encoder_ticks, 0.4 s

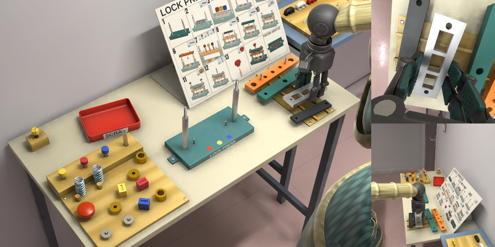R joints 134 69 29 110 98 68 -55, 638 -503 54, 0 0 -100, 100 -6 0, 43. Torso joints 576. Base. Camera -97 509 1117, 56 -43 -71, -61 -79 0
3576,2835,2378,3298,3159,2822,1418,43,576,0,0,2048

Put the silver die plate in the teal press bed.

3591,2779,2412,3370,3186,2832,1511,34,576,0,0,2048
